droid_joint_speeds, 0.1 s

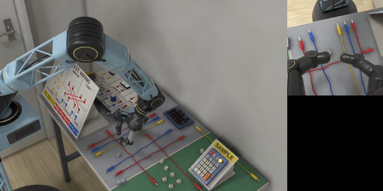R joints 55 49 28 109 -22 63 -81, 454 -267 114, -46 28 -84, 39 92 9, 19, tips 0 -22 158, 30 125 157, 0 20 160, -30 125 157. Torso joints 580. Base. Camera -204 -1207 1358, 49 58 -65, 76 -64 1

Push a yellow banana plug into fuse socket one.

[0.03, 0.23, 0.01, 0.19, -0.22, 0.08, -0.12, 0.88, 0.000, 0.000, 0.000, 0.000, 0.000, 0.000, 0.000, 0.000, 0.000, 0.000, 0.000, 0.000, -0.002, 0.000, 0.000, 0.00]
